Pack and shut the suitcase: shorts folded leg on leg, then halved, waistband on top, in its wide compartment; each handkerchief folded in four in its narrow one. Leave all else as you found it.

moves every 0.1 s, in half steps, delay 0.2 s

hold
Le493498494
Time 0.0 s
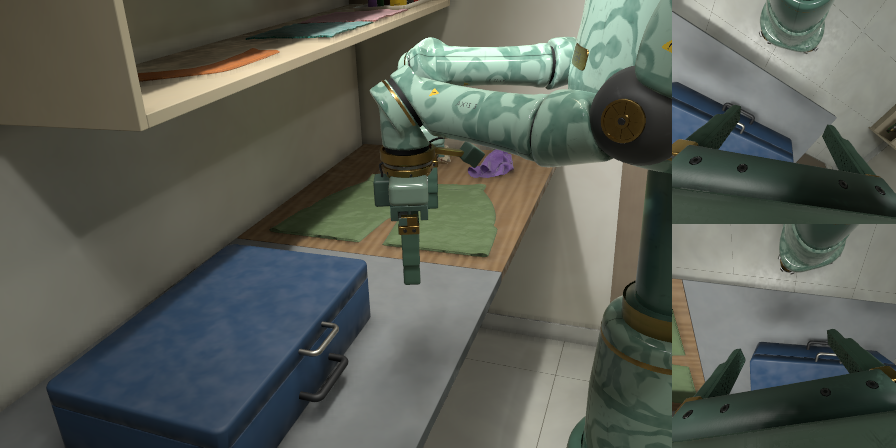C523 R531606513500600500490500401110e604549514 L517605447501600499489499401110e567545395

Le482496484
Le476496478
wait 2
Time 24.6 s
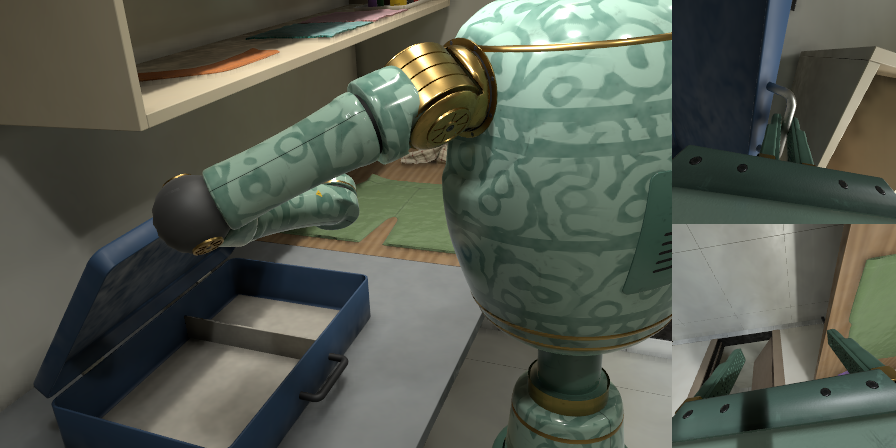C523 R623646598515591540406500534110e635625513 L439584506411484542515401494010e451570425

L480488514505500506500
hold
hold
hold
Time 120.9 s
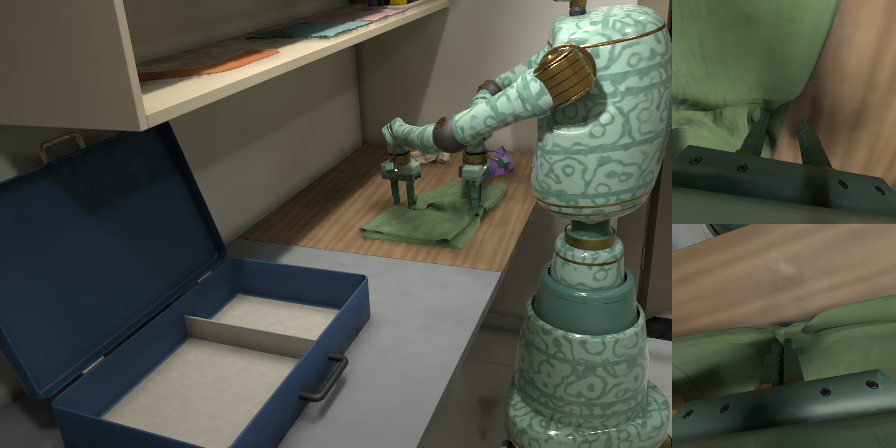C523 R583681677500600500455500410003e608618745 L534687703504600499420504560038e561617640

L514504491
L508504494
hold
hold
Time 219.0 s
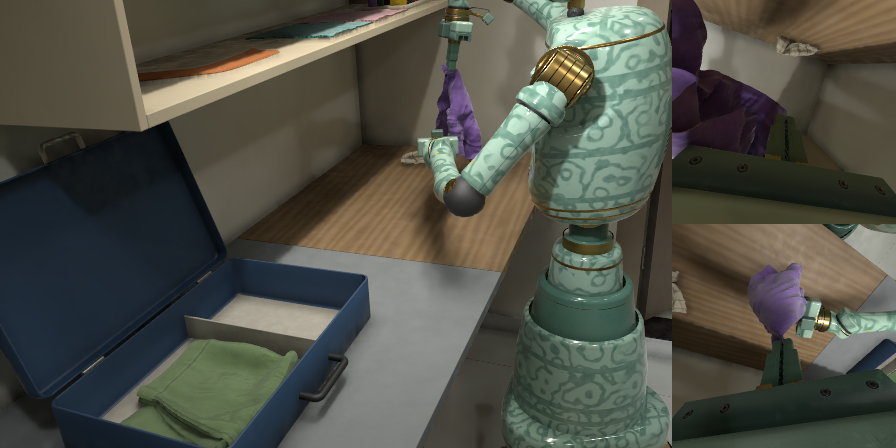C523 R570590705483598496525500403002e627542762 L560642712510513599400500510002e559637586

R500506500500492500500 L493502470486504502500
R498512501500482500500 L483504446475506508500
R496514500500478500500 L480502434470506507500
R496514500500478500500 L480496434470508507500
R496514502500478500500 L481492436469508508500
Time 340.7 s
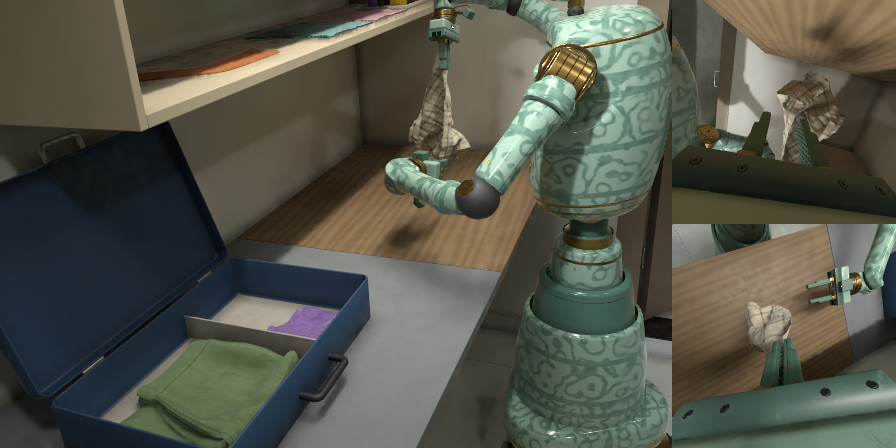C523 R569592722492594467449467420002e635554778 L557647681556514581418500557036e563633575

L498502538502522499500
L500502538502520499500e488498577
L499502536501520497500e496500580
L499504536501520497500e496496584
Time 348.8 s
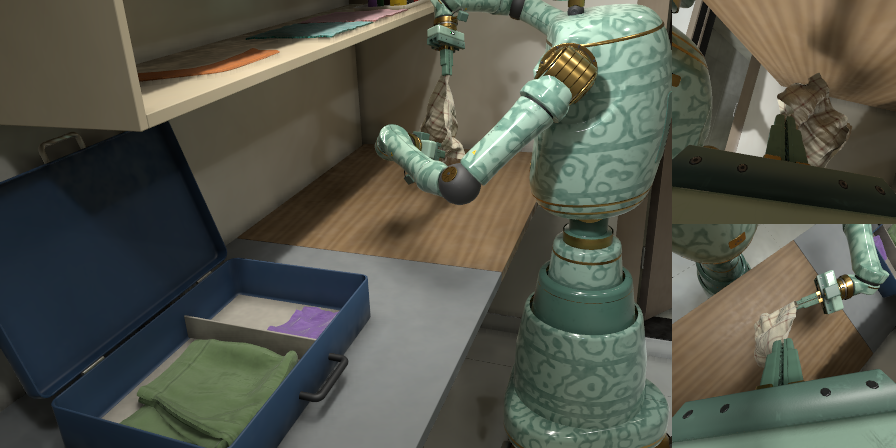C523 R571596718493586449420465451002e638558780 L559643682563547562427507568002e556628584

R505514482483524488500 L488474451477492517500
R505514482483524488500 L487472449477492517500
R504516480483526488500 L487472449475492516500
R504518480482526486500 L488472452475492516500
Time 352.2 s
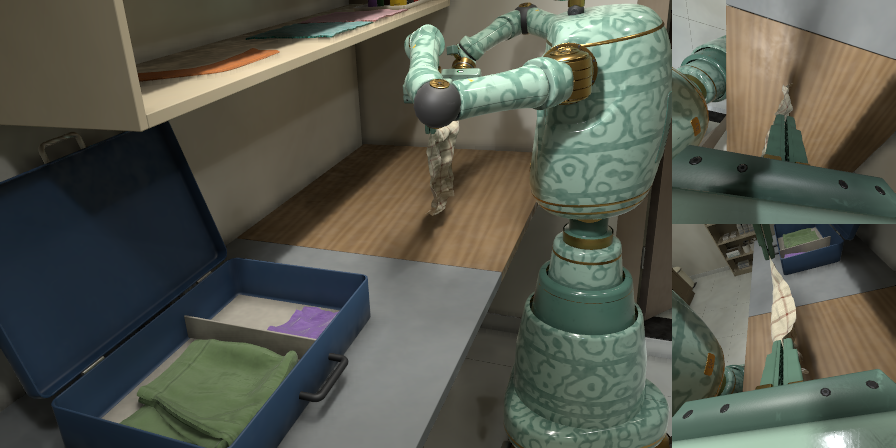C523 R571615696468557424408500539002e643569784 L548615642506599513408500540002e542579565

R479504517507502510500 L477502507503500512500
R467504520507500514500 L466502512508500516500
R456506523508500521500 L454506515509500520500
R448508527508500523500 L445508519508498523500
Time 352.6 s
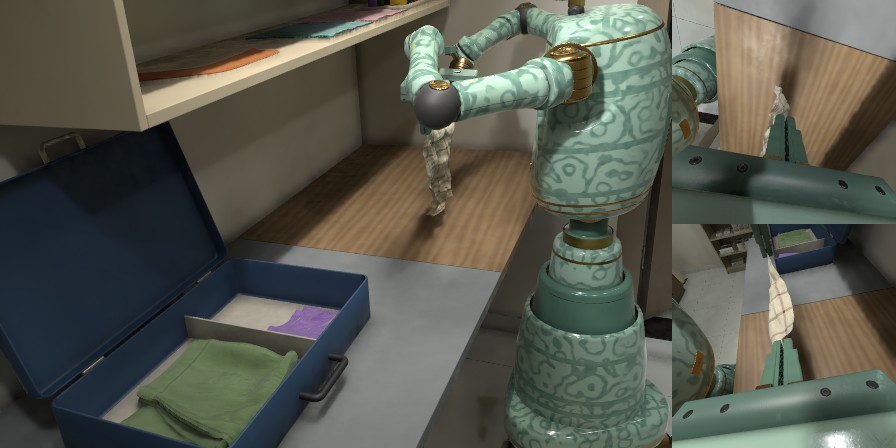C523 R566615699463558427409491539002e643569783 L543615644498599516409491540002e542580565

R443510529510500522500 L439508525508498523500
R439510529509502520500 L437510526510500522500
R438512527508502521500 L437512526510500522500e499538512
R440514524507500519500 L440512524509500520500e499538516
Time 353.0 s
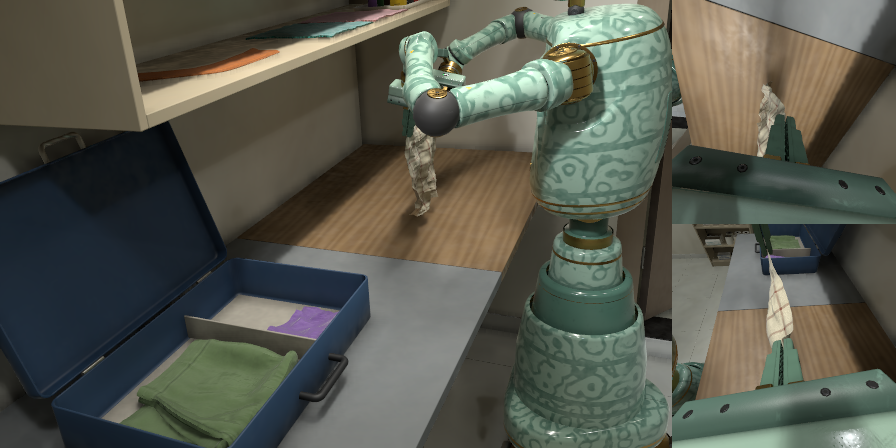C523 R554617705454556431411475538002e639573783 L530618649483596522411475538002e542585567

R449514522507500514500 L449512522507500514500
R457512521505502511500 L456512519505500511500
R468512513503502507500 L467514514502500510500
R477514508503500505500 L477514508
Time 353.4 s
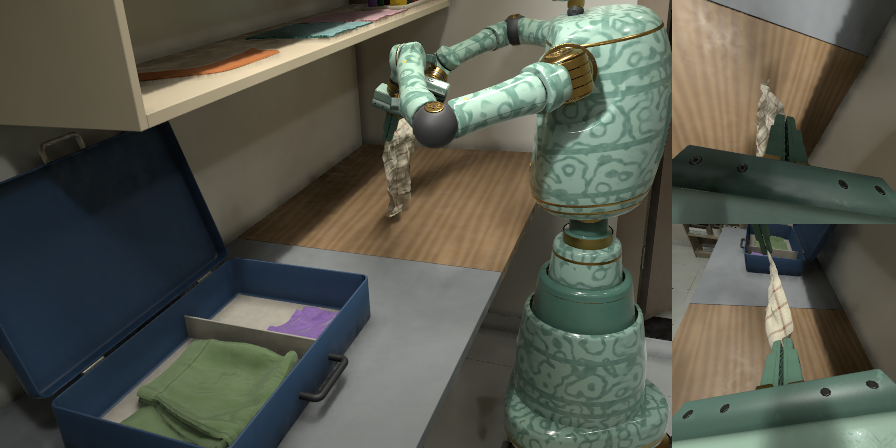C523 R543620710448554433415463537002e634577781 L519621654473592527414464537002e542592570

R489516505 L489514505502500504500
R501518502 L501516502
R514516496499502498500 L514516496500500500500
R524514491498502496500 L524516491498500496500
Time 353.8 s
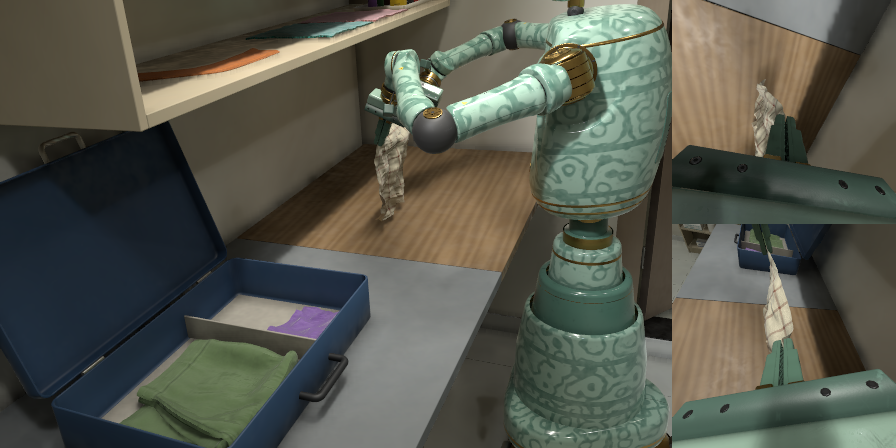C523 R540624712447553434415461536002e632580781 L516624655470591528415461536002e542595571

R537514485497500495500 L539514484497500495500
R548514480497500493500 L550514479496500491500
R557516475496500491500e519486507 L555518476498500490500
R560520474496500491500 L559520474498500490500
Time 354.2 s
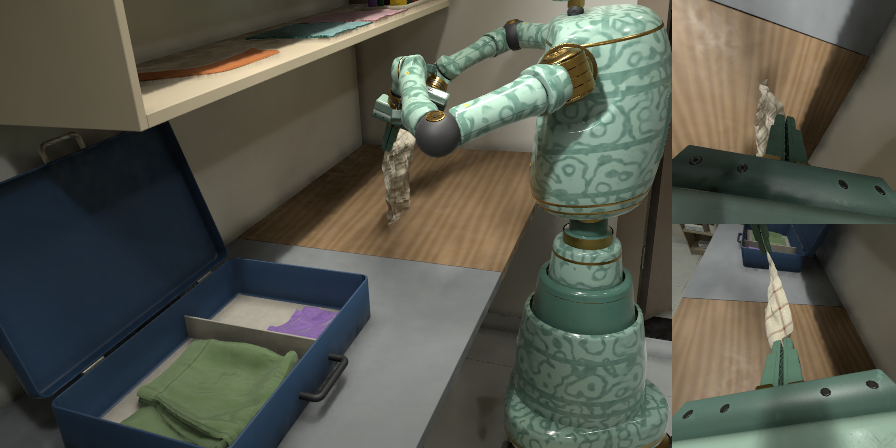C523 R547627709449554433414465538002e635580782 L523628652473593526414465537002e543595568

R560524474495498489500 L560524474495500489500
R561528475496498486500 L560528474494500487500
R560532476496500486500 L560534476493500486500
R559536474494500487500 L560536476493500486500
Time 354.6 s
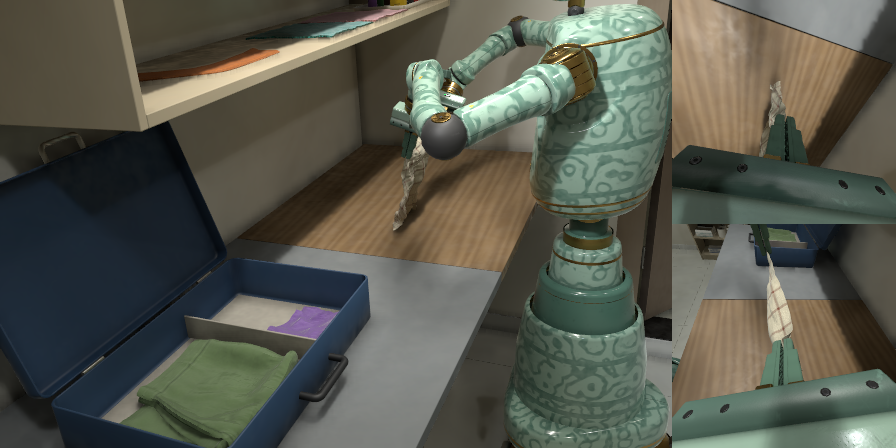C523 R560633703453556431412473538002e639578783 L536633646481595524412473538002e546595563

R559540474494500487500 L560538476496500486500
R557542475496500486500 L558542477496500486500
R555544476496498486500 L553544477494500487500
R553546477494498487500 L551544478494500487500
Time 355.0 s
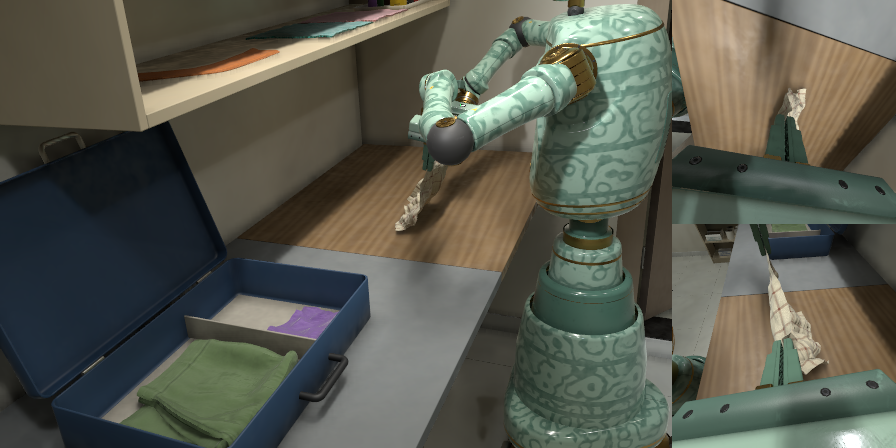C523 R572641698458557429410483540002e641579783 L548641641490598520409483539002e548598559

R551546480495500489500e506530499 L548546480494500487500
R546546480497500488500e513542500 L544546481495500489500
R539546484498500490500e515548499 L539546484498500490500e520530491
R532544487496500491500e512544497 L532542487498500492500
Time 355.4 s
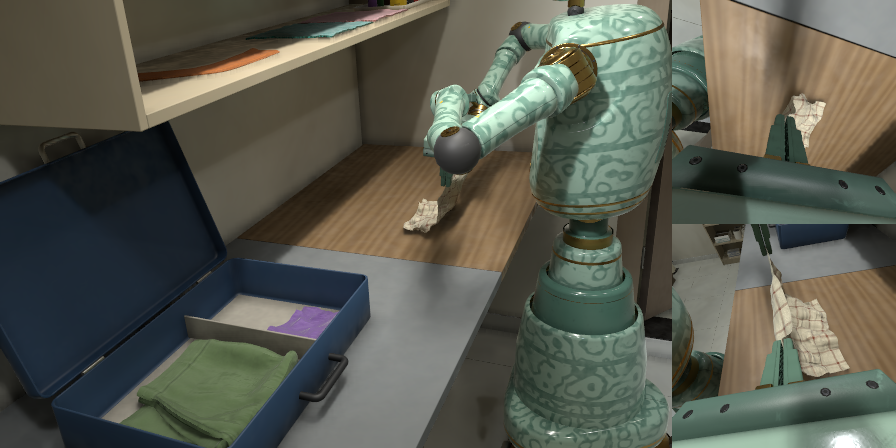C523 R582651693464558427409493540002e642585783 L558651637498599515408492539002e551602556

R523538492496500491500 L523536492496500491500
R514530496498500492500 L515530495496500491500
R506518499 L507518497
R504506498499500498500
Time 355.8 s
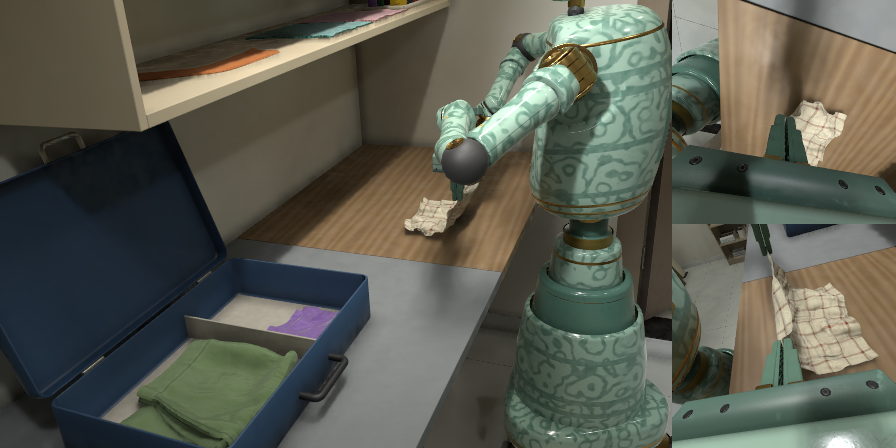C523 R587659691467558425408499540002e643592783 L563660635505599513408499539002e554607556

hold
hold
hold
hold
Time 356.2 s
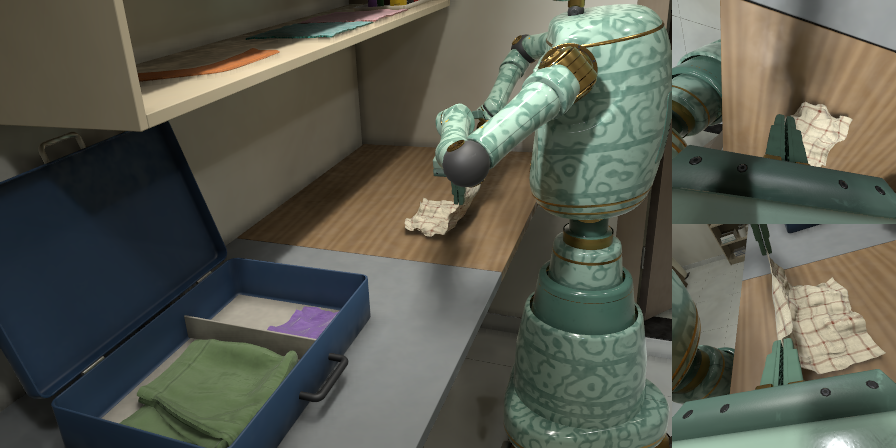C523 R588660691468558425408500540002e643593783 L563660634505599513408500539002e555607555

R492502506498500496500 L492500506498502496500
R479502512497498495500e492500497 L479500512497502493500
R466500516496498491500e491508495 L467498515495500489500
R458498518495500489500e491514495 L462498518494500487500
R456500519494502487500 L457500521496500486500
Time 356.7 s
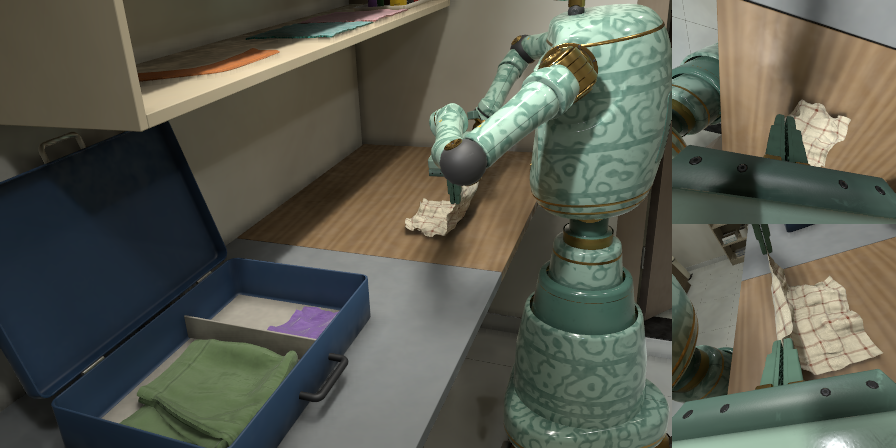C523 R583661693471558424408505539002e642593782 L559660636510599510408505540002e552607558

R453502522494502487500 L452502520497500488500
R451506523493500486500 L452508520494500487500
R450510521492500484500 L453512522493500486500
R450516521493500486500 L455518521493500486500
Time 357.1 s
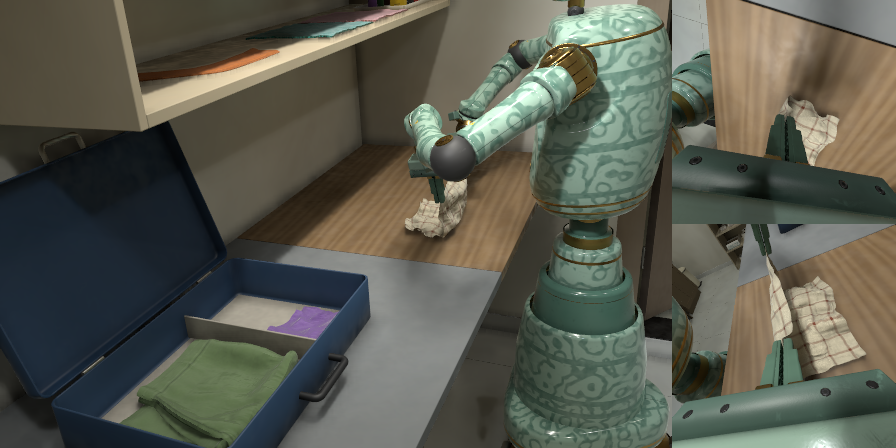C523 R572662698477556421409517538002e638597780 L548662642522597506410518540002e548607566

R452522520494500487500 L456522519494500487500
R456526519496502486500e473536475 L458526518495500489500
R460530519496502486500e477546471 L462530518495500489500
R464534517496500491500e479546470 L466534516496500491500
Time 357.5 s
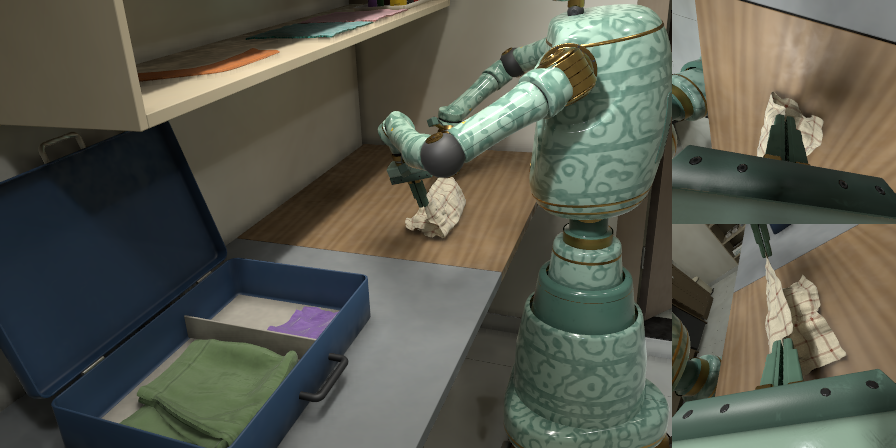C523 R562667703483555418412529538002e632603776 L539667646532595501412529538002e545609576

R467538515497500493500e477544466 L469536515496498491500
R471540514498500492500e479542466 L473540513497500493500
R478538510498502492500e480538467 L480538509497500495500
R489524505497502495500e488524479 L489524505498500496500
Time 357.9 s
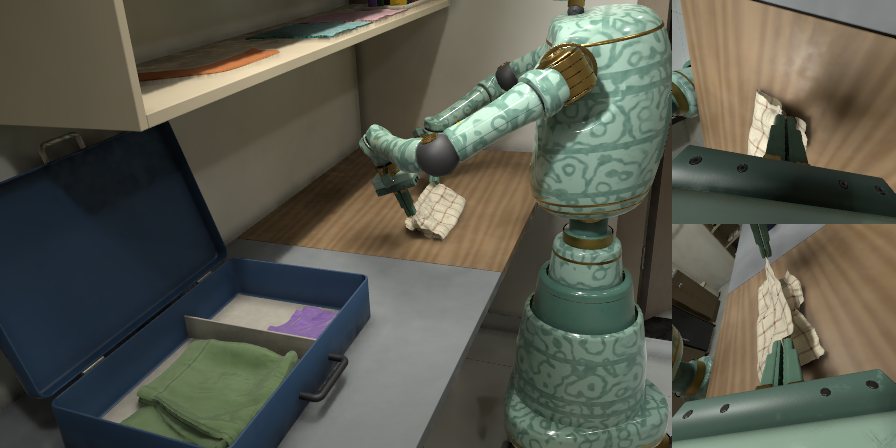C523 R555675706487553417414536536002e627613769 L533675649539592498415536538002e545612586

R496508502 L496506502
hold
hold
hold
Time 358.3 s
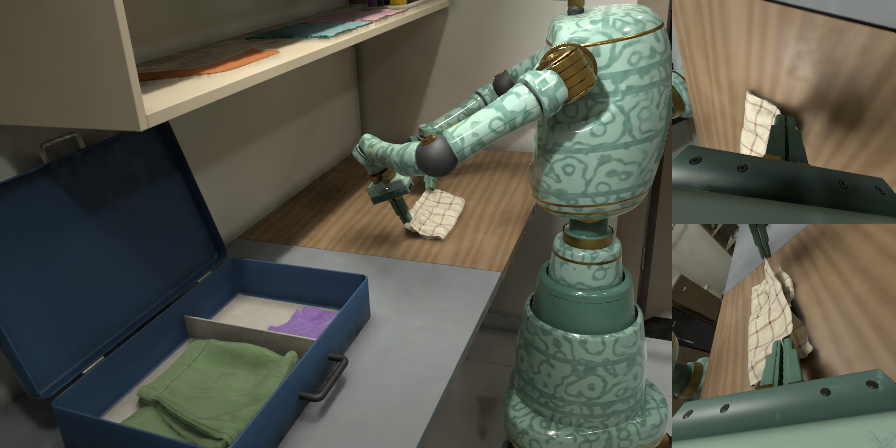C523 R554677707487553416415538537002e625616766 L532677650539592498415537537002e545613589

hold
R505510497502500499500e505510496 L505512497
R509520496e509522491 L509522496500498500500
R513526494e513528490 L513526494
R514524496e515526489 L513524494
